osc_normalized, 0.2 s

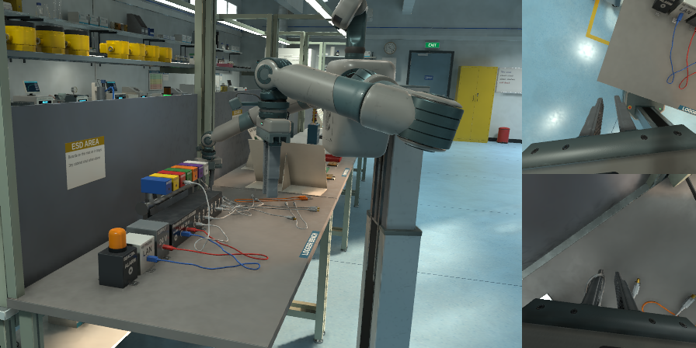R 577 -693 844, 4 -7 -100, -86 -51 0, 27. L 334 496 1149, 0 0 -100, 20 -98 0, 27. Base. Camera 392 1532 1405, -3 -98 -21, -100 3 4

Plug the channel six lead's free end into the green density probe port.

[-0.023, 0.037, 0.091, 0.020, 0.009, 0.001, 0.58, 0.001, -0.002, 0.000, 0.000, 0.000, 0.000, 0.58, 0.000, 0.000, 0.000]
